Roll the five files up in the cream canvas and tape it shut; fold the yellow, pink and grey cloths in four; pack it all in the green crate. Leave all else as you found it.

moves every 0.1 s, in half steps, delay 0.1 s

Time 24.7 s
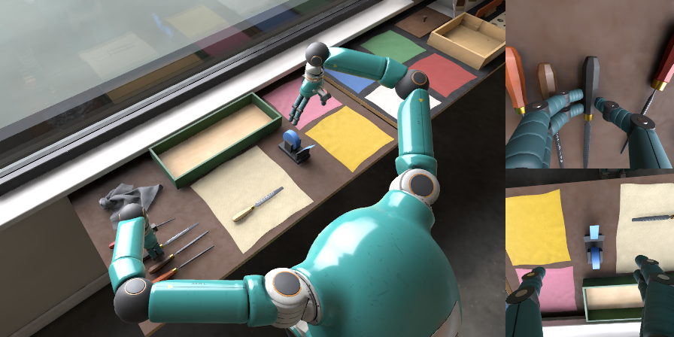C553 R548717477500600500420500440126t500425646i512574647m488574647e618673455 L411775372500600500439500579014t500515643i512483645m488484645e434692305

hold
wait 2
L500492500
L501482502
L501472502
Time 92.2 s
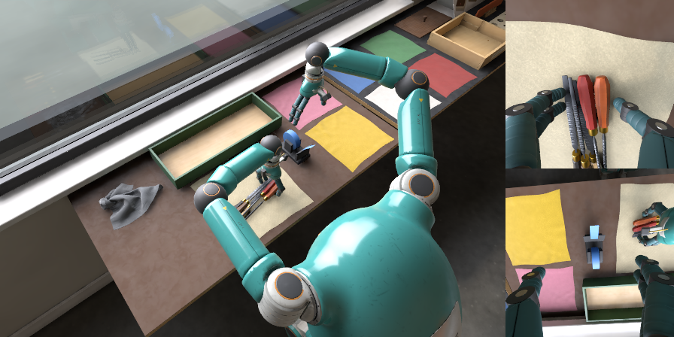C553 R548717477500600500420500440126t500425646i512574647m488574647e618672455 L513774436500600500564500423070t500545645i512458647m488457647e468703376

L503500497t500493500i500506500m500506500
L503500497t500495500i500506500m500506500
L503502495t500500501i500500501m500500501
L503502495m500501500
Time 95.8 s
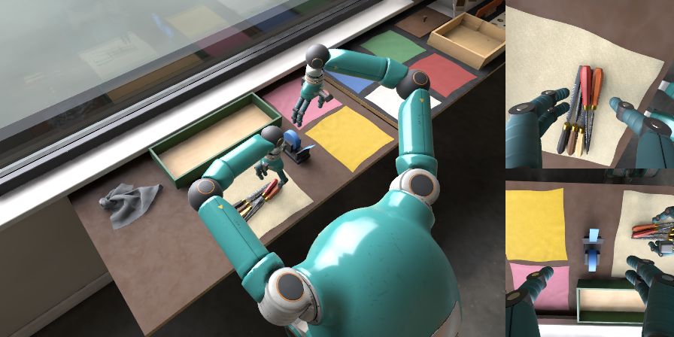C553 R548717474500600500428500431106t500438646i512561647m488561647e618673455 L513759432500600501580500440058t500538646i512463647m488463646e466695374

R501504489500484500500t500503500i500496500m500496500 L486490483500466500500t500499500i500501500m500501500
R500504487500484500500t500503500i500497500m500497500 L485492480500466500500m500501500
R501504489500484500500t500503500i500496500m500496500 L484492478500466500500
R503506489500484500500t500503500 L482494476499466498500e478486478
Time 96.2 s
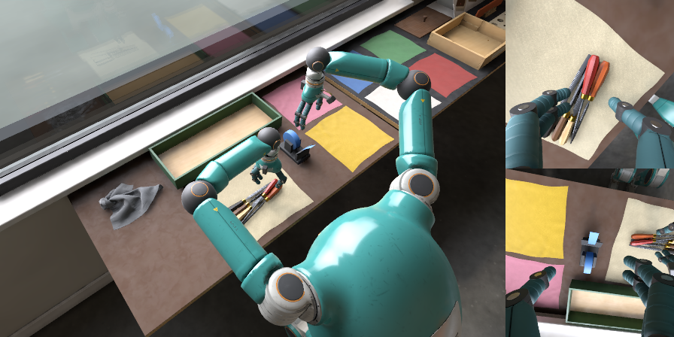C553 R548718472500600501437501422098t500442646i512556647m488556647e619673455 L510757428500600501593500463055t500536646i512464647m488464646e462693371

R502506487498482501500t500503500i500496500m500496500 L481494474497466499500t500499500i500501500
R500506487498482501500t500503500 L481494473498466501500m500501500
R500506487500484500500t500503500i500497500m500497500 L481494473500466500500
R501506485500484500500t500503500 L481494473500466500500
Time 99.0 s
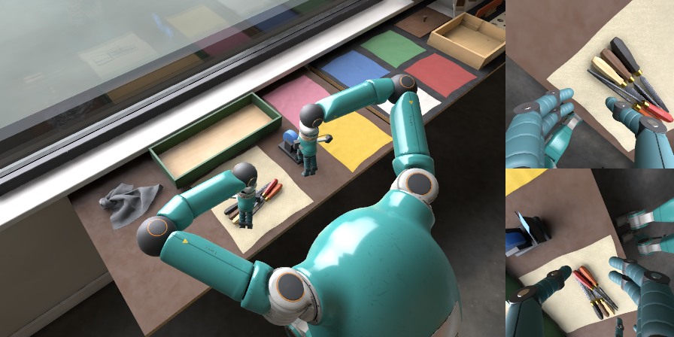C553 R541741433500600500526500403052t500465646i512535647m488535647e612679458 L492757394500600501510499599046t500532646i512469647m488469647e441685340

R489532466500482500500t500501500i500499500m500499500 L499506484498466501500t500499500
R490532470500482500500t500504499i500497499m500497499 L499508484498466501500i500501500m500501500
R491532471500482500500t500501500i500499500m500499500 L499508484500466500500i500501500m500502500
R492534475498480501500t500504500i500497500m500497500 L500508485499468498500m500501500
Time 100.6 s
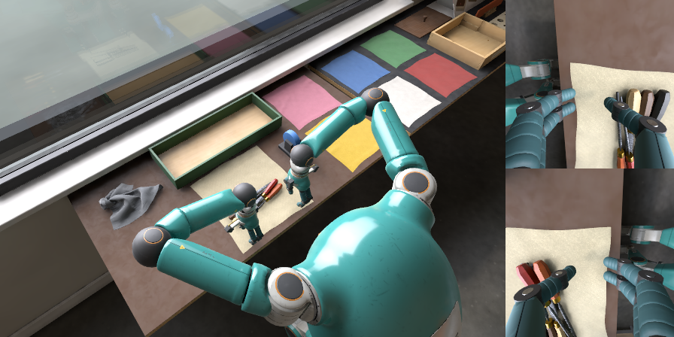C553 R536768419501600500561500421040t500471645i512528647m488528647e596693460 L491768385500600501439499579041t500529645i512471647m488471647e439688335

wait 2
R500502500 L500502500
R501506497 L500506500
R501510497 L498510501
R502512499 L498512501
R502514499 L498514501
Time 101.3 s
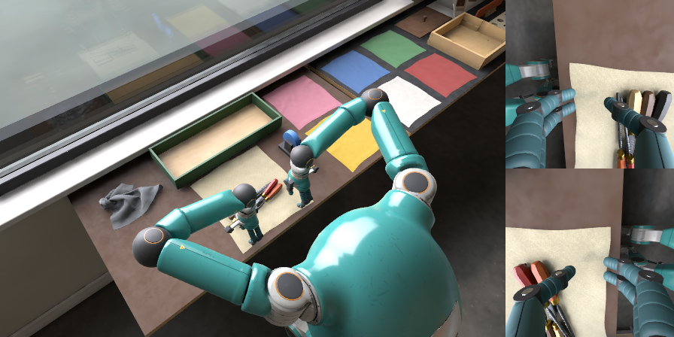C553 R536769419501600500561500421040t500471645i512528647m488528647e595694460 L491769385500600501439499579041t500529645i512471647m488471647e439689335

R501516497 L500516500
R501514497 L501514502
R502512499 L499512503
R500510500 L498510501
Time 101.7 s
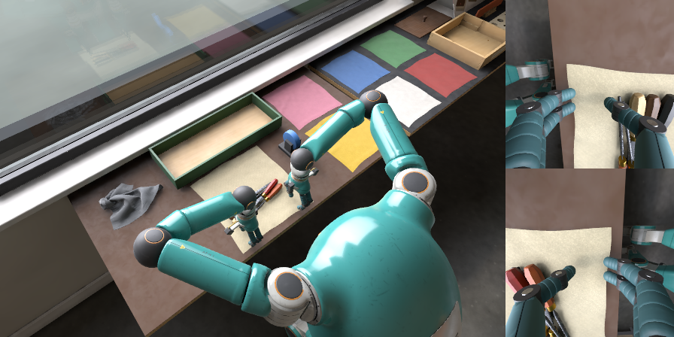C553 R536773419501600500561500421040t500471645i512528647m488528647e595696460 L491773385500600501439500579041t500529645i512471647m488471647e439691336

R499508498 L500508500
L500506500
L500502500
hold
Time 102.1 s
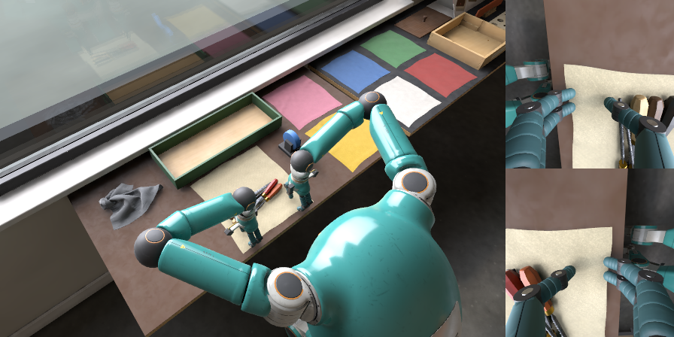C553 R536774419501600500561500421040t500471645i512528647m488528647e595697460 L491774385500600501439499580041t500529645i512471647m488471647e439692336

hold
R500502500 L500500500
R500504500 L500504500
R500506500 L500506500
R500506500 L500506500
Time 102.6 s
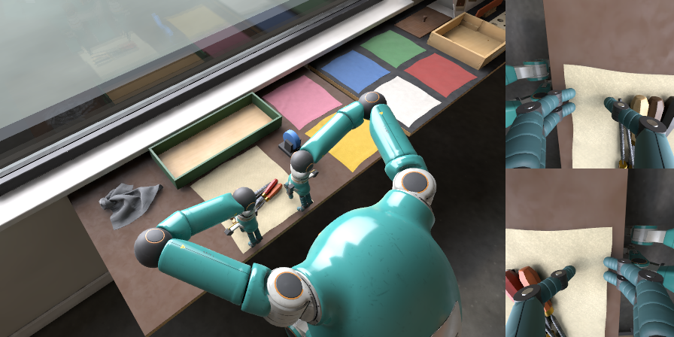C553 R536775419501600500561500421040t500471645i512528647m488528647e595697460 L491775385500600501439499580041t500529645i512471647m488471647e439692336

R500506500 L500506500
R501506502
R501508502
R501506502
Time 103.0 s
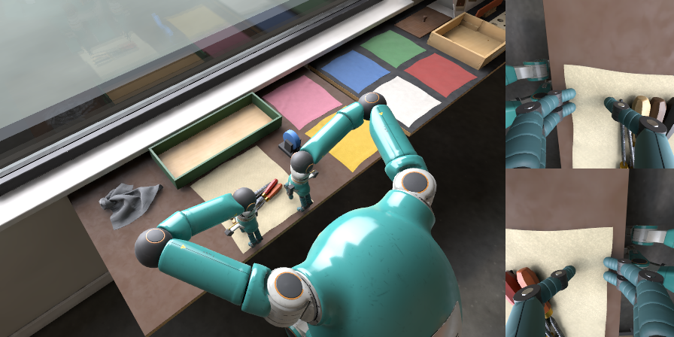C553 R536775418501600500561500421040t500471645i512528646m488528646e595698460 L491775385500600500439500580041t500530645i512472646m488472646e439693336

hold
Lt500499501
Rt500502500i500499500m500499500 L498504501t500499500i500501500m500501500
R499504503t500507498i500495499m500495499 L497504503t500493499i500506499m500506499
R497506505t500514496i500490498m500490498 Lt500485496i500512497m500512497
R497504505t500521493i500484496m500484496 L497504503t500479493i500517496m500516496
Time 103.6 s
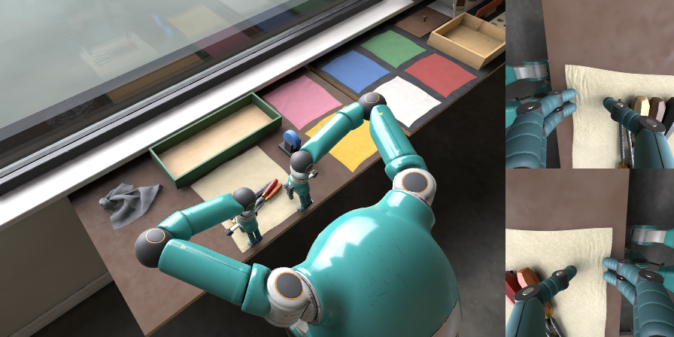C553 R536776419501600500561499421034t500474644i512525645m488525646e595698460 L490775386500600501439500580035t500526645i512475646m488475646e439693336

R497504505t500520493i500485496m500484496 L497504503t500481493i500516496m500515496
Rt500512496i500489497m500488497 L497502505t500490497i500510498m500510498
R497502503t500502501i500496500m500496500 L497502505t500511506i500493504m500493504
R497504503t500485508i500510505m500510505 L497504503
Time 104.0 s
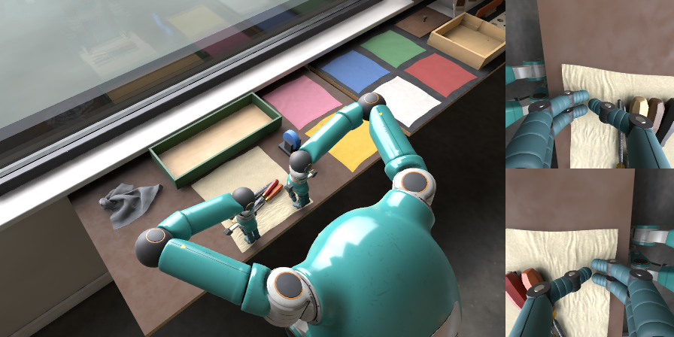C553 R535776420501600500561500421000t500495638i512510641m488509642e595698460 L490776387500600501439500580000t500507639i512491642m488490642e439693336

R497506503t500486507i500509505m500509505 L497506503t500510505i500492503m500493503
R499508503m500509504 L497508503t500506503i500493503m500494503
R497508503t500495503i500505503m500506503 Lt500502501i500497502m500497502
R497508505t500498502i500503502m500503502 L497508503t500497499i500501500m500502500
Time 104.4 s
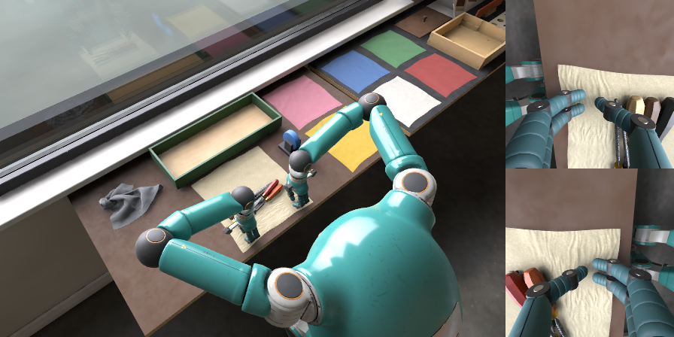C553 R535776420500600500561500421005t500489642i512512644m488511643e595698460 L489775387500600501439499580013t500516644i512486645m488485645e439693336

R496506506t500503500i500499501m500499501 L495508504t500491497i500506499m500507499
R496506506t500507497i500495499m500495499 L495506504t500485494i500511496m500511496
R496506506t500512495i500490497m500490497 L495504504t500484492i500513495m500513495
R497506505 L496504506t500488495i500510497m500511496
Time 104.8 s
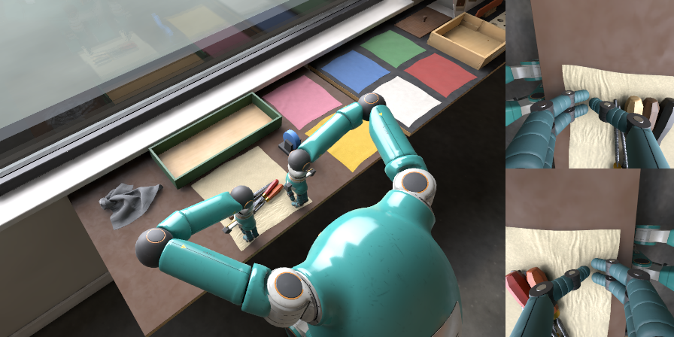C553 R534776421501600500561500421000t500494641i512509643m488509643e594699460 L489776388500600501439500580000t500505640i512493643m488493643e439693336

R497504505t500506498i500494499m500494499 Lt500496500i500504500m500505500
R497502505t500490505i500507504m500508504 L499500503t500511506i500492504m500492504
Rt500496503i500503502m500503502 L497500503t500504503i500497502m500497502
Rt500494504i500504503m500504503 Lt500505504i500496503m500497503
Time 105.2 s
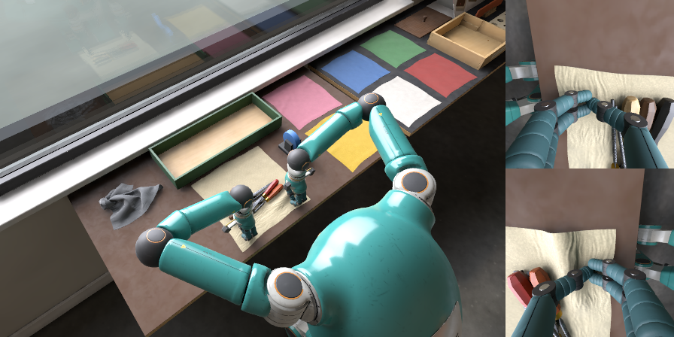C553 R534776422500600500561500421000t500494642i512507644m488506643e594699460 L488776389500600501439499580000t500506642i512494643m488494644e439694337

Rt500498503i500501503m500501503 L500504500t500502503i500499503m500499503
R501506502t500499503 L500506500t500500503m500500503
Rt500500502i500500502m500500502 Lt500499502i500501502m500501502
R501506502500500500500t500501502i500498502m500498502 L500508500t500497501i500502501m500503501
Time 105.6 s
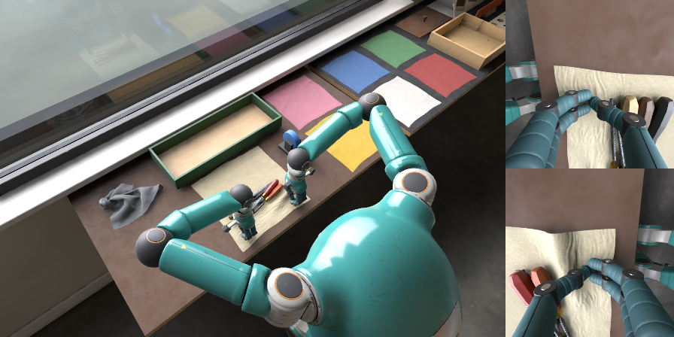C553 R534776422500600500561500421000t500495644i512506645m488506645e594698460 L488775389500600501439499580000t500507645i512494645m488494646e439693337

Rt500502501 L500508500t500496500i500503501m500504500
Rt500503501i500497501m500497501 L500506500t500495500i500503501m500504500
R499508503t500504500i500495500m500496500 Li500504501m500504500
R499506503t500507497i500495498m500495498 Lt500493497i500504498m500505498
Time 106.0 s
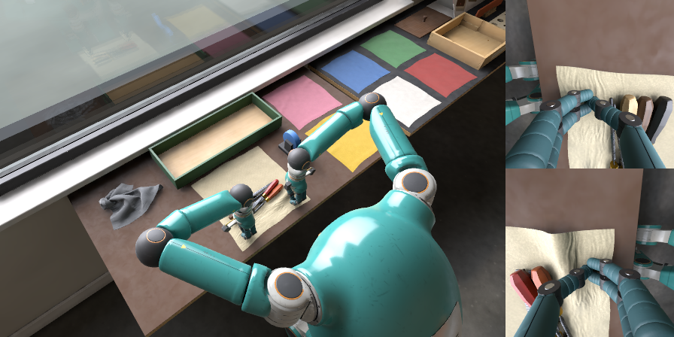C553 R534775422500600500561500421000t500496646i512504647m488504647e595698460 L488775389500600501439499580000t500504646i512497647m488497647e439693337

Rt500516491i500487494m500488494 Lt500484491i500511494m500512494
R499506503t500524485i500481490m500482490 L499506498t500477486i500517491m500518490
Lt500477486i500516491m500518490
Rt500520487 Lm500516491
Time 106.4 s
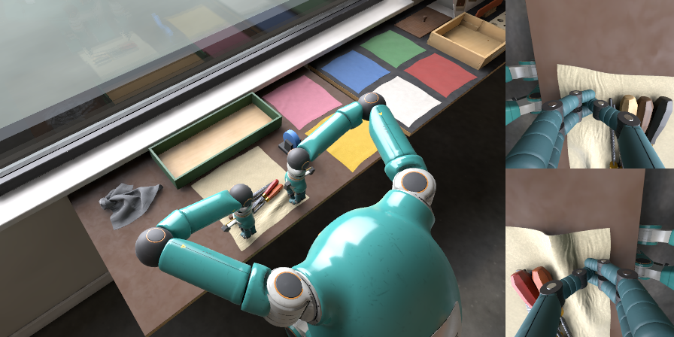C553 R533776422500600500561500421000t500500644i512501645m488500645e595698460 L488775389500600501439499580000t500501645i512500645m488500645e439693337

L499504498t500479487
R500504500t500519488i500485492 L500506500
Rm500485492
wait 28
R501502502 L500504500
R501500502 L500502500
R501496502 L500496500
R499492503 L498492501
R498488501 L498488501
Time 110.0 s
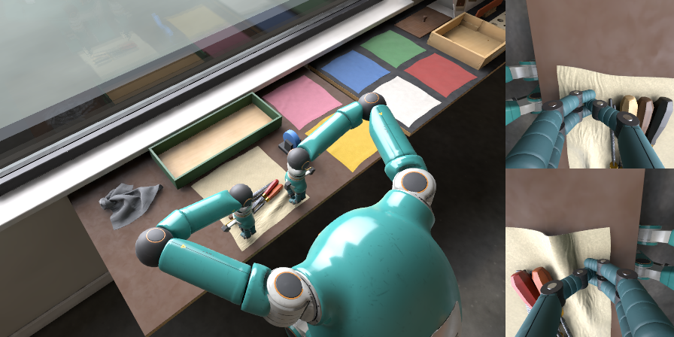C553 R534775422500600500561500421000t500501644i512500645m488500645e595698460 L488775389500600500439500579000t500500644i512500645m488501645e439693337

R498486501 L499488503i500515492
R498488501 L499488503
R499490503 L499490503t500505501i500496501m500495501
R499492503t500494502i500504502m500504502 L500492500
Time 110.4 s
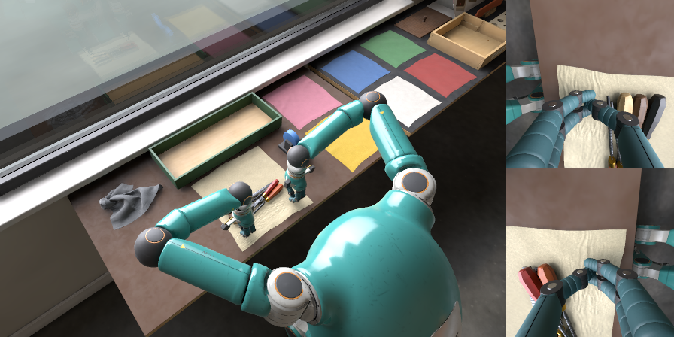C553 R533773422500600500561500421000t500501644i512500645m488500645e595697460 L488773389500600501439499580000t500500644i512500645m488501645e439692336

R500494500m500505502 L500494500i500497501
Rt500494501i500504501 Lt500494497i500505498m500505498
Lm500505498
R500500500t500497500 Lt500498499i500501500m500501500
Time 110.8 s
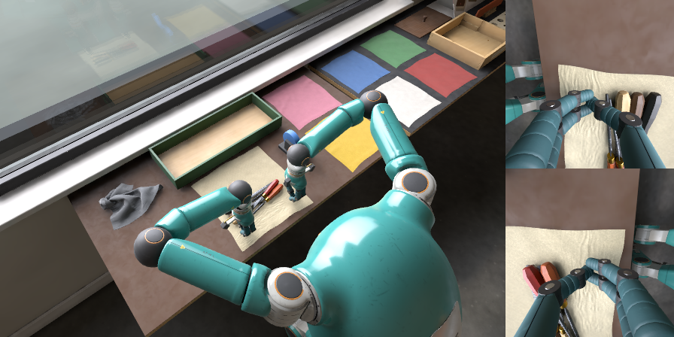C553 R533771423500600500561500421000t500497645i512503646m488502646e595696460 L488771389500600501439499580000t500502644i512498646m488499645e439691336

Rt500499500i500502500m500502500 Lt500502500i500498501m500497501
Rt500499500i500501500 Lt500503500i500498501
hold
R501500497t500499500 L501500497t500501500i500499500
R504500494 L504500494
R508500491t500496500i500504501m500505501 L507500489t500503501i500496501m500496501
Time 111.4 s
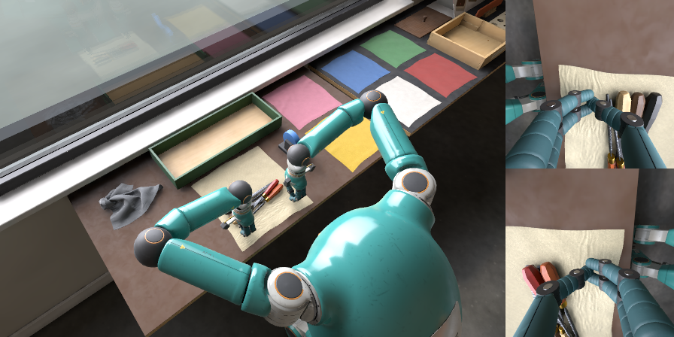C553 R533771422500600500561500421000t500497644i512502646m488502645e595696460 L488771389500600501439500579000t500504644i512498646m488498646e439691336

R509500489t500492501i500507502m500508502 L509500489t500506501i500493501m500493501
R511502488t500486502i500514502m500514502 L509500489t500513501i500487501m500486501
R511502488t500491501i500509501m500509501 L511502488t500508501i500493501m500492501
R509500489t500491501i500509500m500509500 L511502488t500510501i500490501m500490501
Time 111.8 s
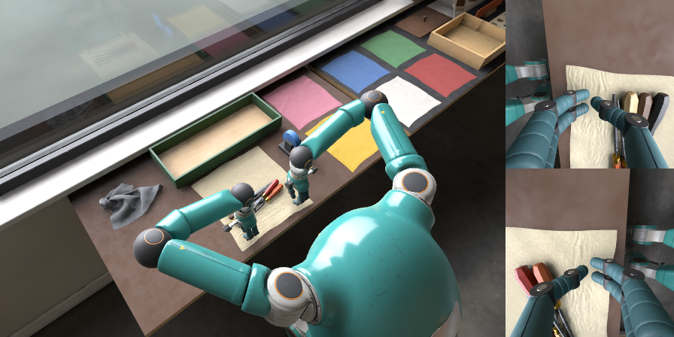C553 R536771420500600500561500421007t500487645i512511647m488511647e596696460 L490771387500600501439499579006t500512645i512489646m488489646e439691335

R509500489t500495500 L509500489t500505500i500494500
R507500489t500495500i500506500m500506500 L507500489t500506500i500493500m500493500
R508502491t500496500i500505500m500505500 L507502489
R506502492t500496500i500505500m500505500 L506502492t500505500i500495500m500495500
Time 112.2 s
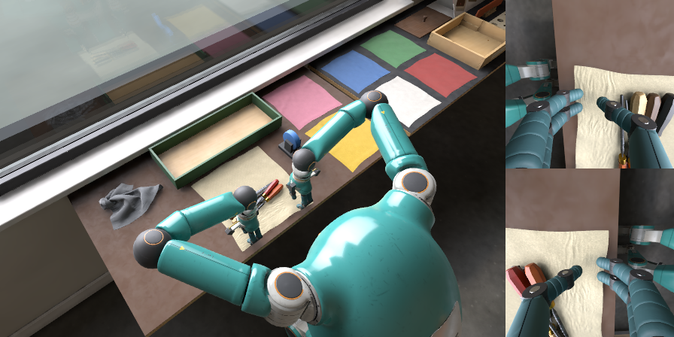C553 R537771417500600500561500421021t500480645i512519647m488519647e596696460 L492771384500600501439499580021t500520645i512482647m488481647e438691335

R506500492t500496500i500505500m500504500 L506502494t500504500i500496500m500496500
R506500494t500496500m500504500 L506502494t500505500i500495500m500496500
R504502494i500503500 L504502494m500497500
R505504496 L503502495
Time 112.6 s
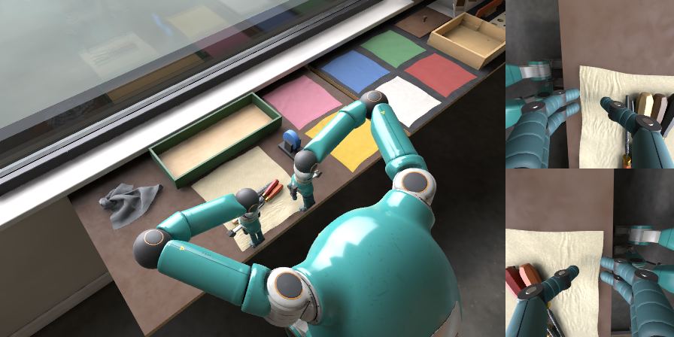C553 R539772416500600500561500421031t500475645i512524647m488524647e596696460 L493772383500600501439499580031t500525645i512476647m488477647e438692335

R503506497 L503504497
R503508497 L503508497
R501512497 L503510497
R502512499 L502510499
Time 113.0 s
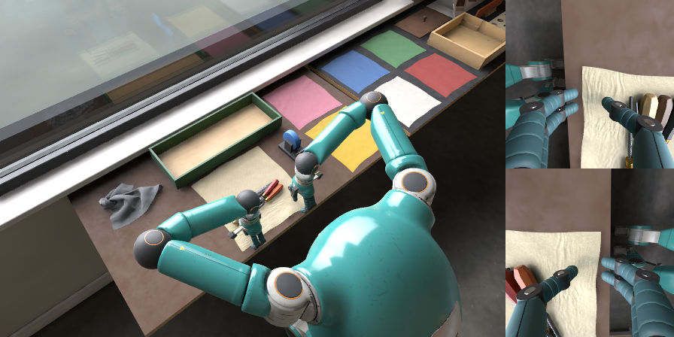C553 R539773415500600500561500421033t500474645i512525647m488525647e596697460 L494773382500600501439499579034t500526645i512475647m488475647e438692335

R502508499 L500508500
hold
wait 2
R498502501
L500502500
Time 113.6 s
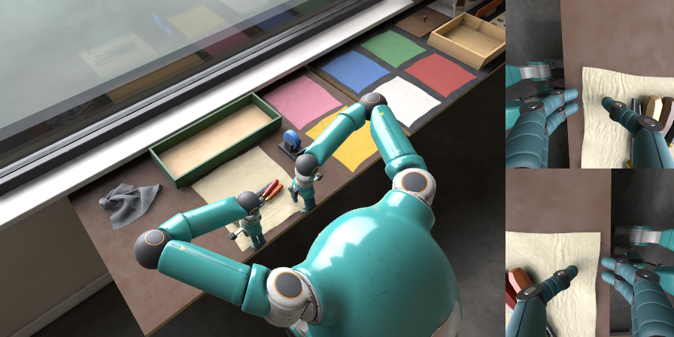C553 R540774415500600500561500421033t500474645i512525647m488525647e596698460 L494774382500600501439499580034t500526645i512475647m488475647e438693335

R500504500 L500504500
R500506500 L500506500
R500506500 L500506500
R500504500 L500504500
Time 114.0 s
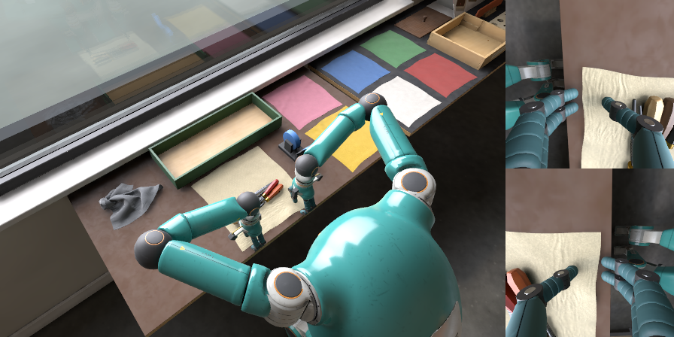C553 R539775415500600500561500421033t500474645i512525647m488525647e596699460 L494775382500600501439499580034t500526645i512475647m488475647e438694335

R500506500 L500506500
Rt500499501
R500504500 L500504500
hold
Rt500501500i500498500m500498500 Lt500499500i500502499m500503499
R499506503t500505499i500495499m500495499 L499504503t500496499i500505499m500505499
R497504503t500509498i500492498m500492498 Lt500491498i500508498m500508498
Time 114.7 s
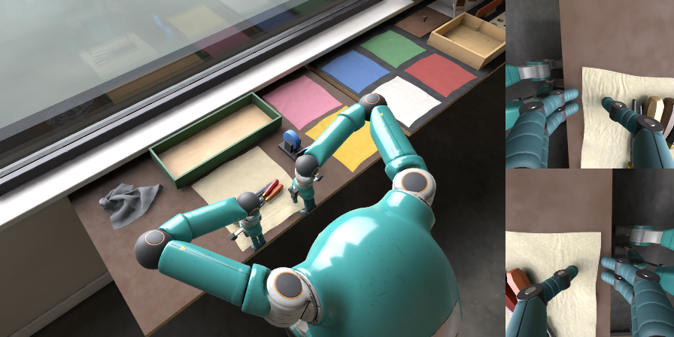C553 R539775415500600501561500421032t500475645i512525647m488524647e595699460 L494775382500600501439499579032t500526645i512476646m488477647e438694336

R497504503t500513496i500489497m500490497 L499504503t500486496i500511497m500511497
R497504503t500511496i500490497m500491497 L497504503t500500501i500501501m500500501
R497502503t500506499i500494499m500495499 Lt500501501i500500501m500500501
R499502503t500504500i500496500m500496500 L497502503t500497500i500504500m500504500
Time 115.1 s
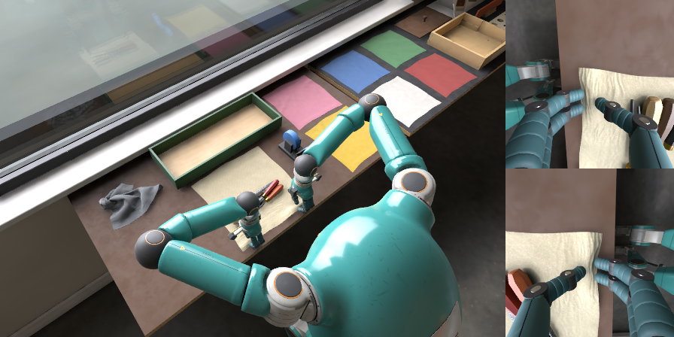C553 R539776416500600500561500421010t500487642i512514644m488514644e595699460 L493776383500600501439499580016t500517643i512483645m488484645e438694336

R499504503t500502500 L497504503t500491497i500508498m500509497
R497506505t500505499i500495499m500495499 L497504505t500488496i500511497m500511496
Rt500504499 L497504505m500509497
R499506504t500506498i500494499m500493499 L497504503t500493498i500507499
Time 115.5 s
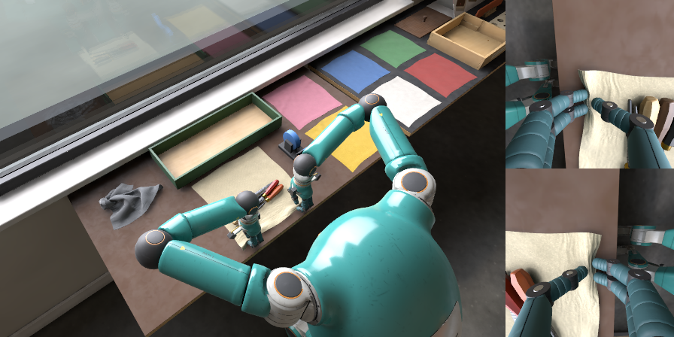C553 R538776416500600500561500421005t500489642i512511644m488512644e595700460 L493776383500600501439499580001t500510641i512490644m488492643e438695336

R497504505 L497502503i500504499m500504500
L496502501t500498500i500503500m500502501
Rt500503500m500495499 L498504501t500499501i500501500m500501501
Rt500501501i500498500m500497500 Lt500501502i500500501m500499501
Rt500500501i500499500m500498500 Lt500503502i500499501m500498501
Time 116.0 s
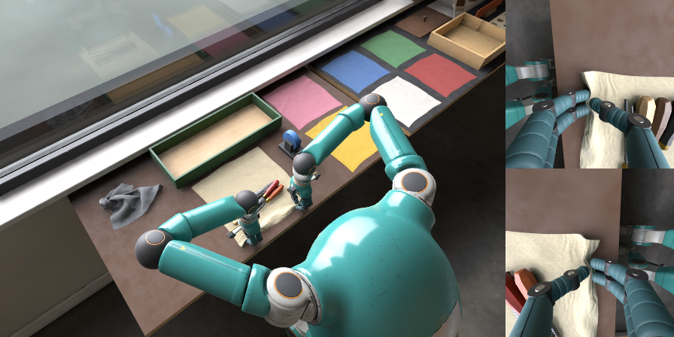C553 R538776417500600500561500421002t500491642i512509644m488511645e596699460 L492776384500600501439499580000t500508642i512492644m488493644e438695336

Rt500499501i500500501 L498506501t500503502i500498501m500498501
Rt500498502i500501501m500499501 Lt500504502m500498501
Rt500497502i500502501m500500501 Li500497502
Rt500501500i500499500m500498500 Lt500502502i500499501m500500501
R499506503t500506497i500495498m500495498 L496504501t500499500i500502500m500503500
R497504505t500513494i500490496m500490496 L495504504t500492497i500507498m500508497
R497504505t500517491i500487494m500486494 L495504504t500485493i500513495m500514494
Ri500488495m500487495 Lt500485492i500513494m500514494
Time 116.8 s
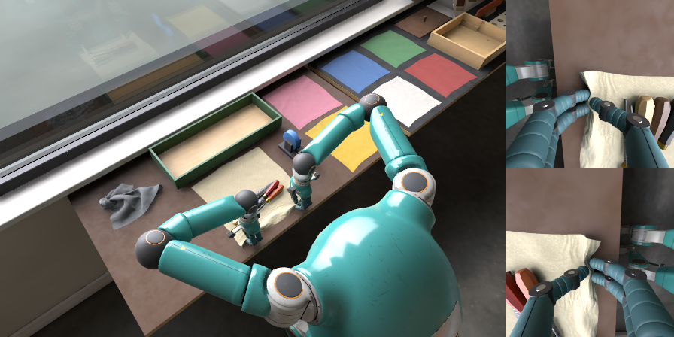C553 R537776417500600500561500421000t500492642i512507644m488508644e595699460 L492776384500600501439499580000t500508642i512492645m488493645e438695336

Rt500515493m500488495 L498502501t500485492i500513494
Li500513494
Rm500488495 L498504501
Rt500515492i500487494
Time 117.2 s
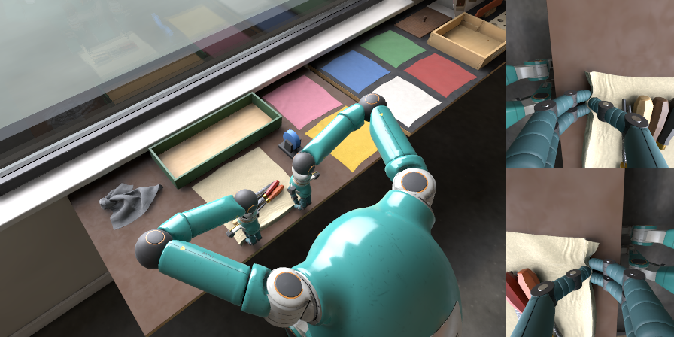C553 R537776417500600500561500421000t500493642i512507644m488507644e595699460 L492776385500600501439499580000t500506642i512494644m488494645e438695336

hold
Rm500487494
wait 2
R499502503 L498500501
R499500503 L498498501
R499496503 L497494503t500485492m500514493
R499492503 L497490503i500513494
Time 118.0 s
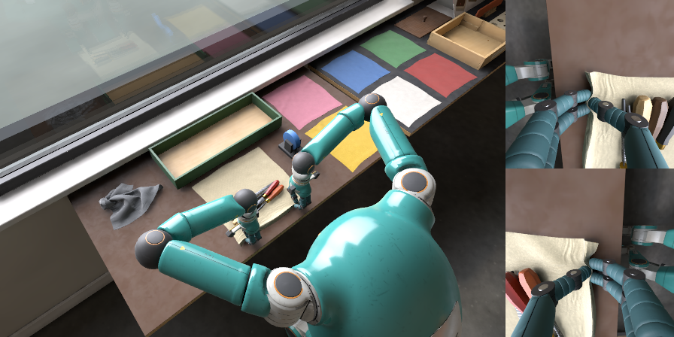C553 R537776418500600500561500421000t500494642i512507644m488507644e595699460 L492775385500600501439500580000t500506642i512494644m488494645e438695336

R499490503 L497490503
R497488503 L497490503
R497488505 L497488503
R497488505 L499488503
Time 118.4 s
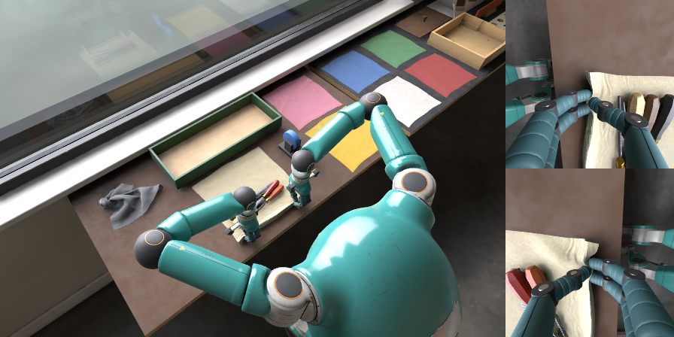C553 R537773418500600500561500421000t500494642i512507644m488506644e596698460 L491773385500600501439499579000t500506642i512494644m488494645e438693335

R497488503 L499488503
R497488503 L497488503
R499488503 L497488503
R499490503 L497490503
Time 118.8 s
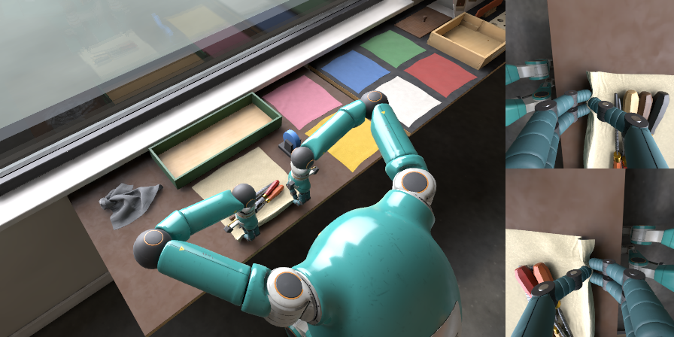C553 R536770419500600500561500421000t500494642i512507644m488506644e596697460 L490770386500600501439499580000t500506642i512494644m488494645e438692335

R499492503 L499492503
R498494501 L498494501
hold
hold
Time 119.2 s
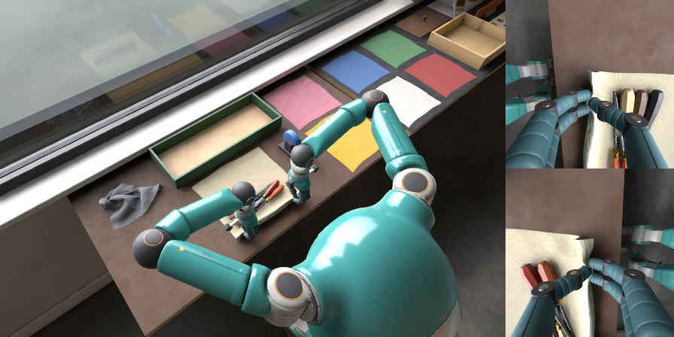C553 R536769419500600500561500421000t500494642i512507644m488506644e596696460 L490769386500600501439499579000t500506642i512494644m488494645e438691335

hold
R497496503 L499496503
R496488506 L497490505
R493482511 L495484510
R490480514 L494480513
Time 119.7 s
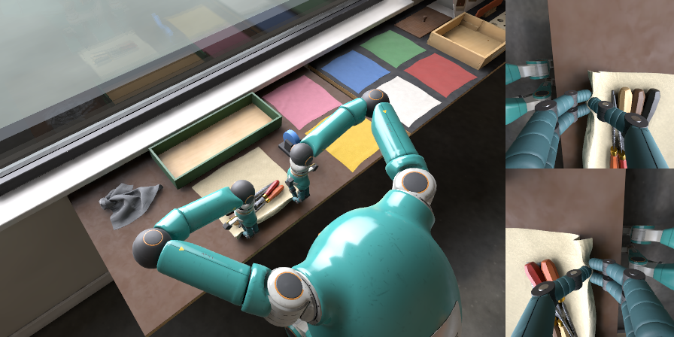C553 R535767420500600500561500421000t500494642i512507644m488506644e596695460 L490767387500600501439500580000t500506642i512494644m488494645e438690335

R486478515 L490480516
R483478518 L487480519
R481478521 L484478522
R478478524 L482478523
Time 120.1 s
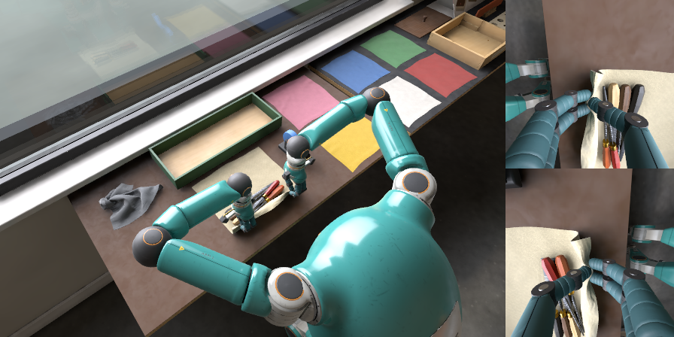C553 R532762424500600500561500421000t500494642i512507644m488506644e596693460 L487762391500600500439500579000t500506642i512494644m488494645e439688335

R479482526 L479482526
R478488528 L478488528
R478496528 L476494531e504496511
R476500529 L476500531e504496513
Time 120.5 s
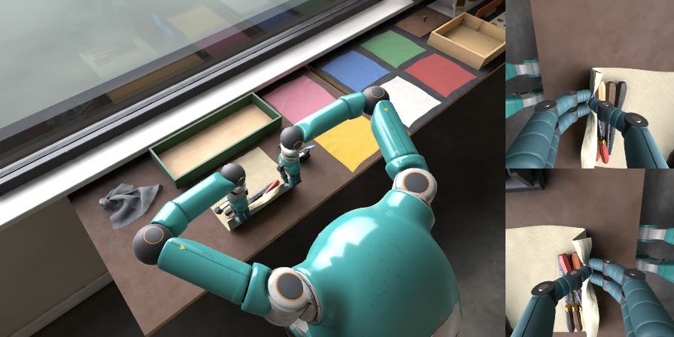C553 R527759430500600500561500421000t500494642i512507644m488506644e595691460 L483759397500600500439500579000t500506642i512494644m488494645e439687336

R478504530 L476504531
R480508529 L478506528
R481510525 L481510525
R481514521e491502499 L482514523
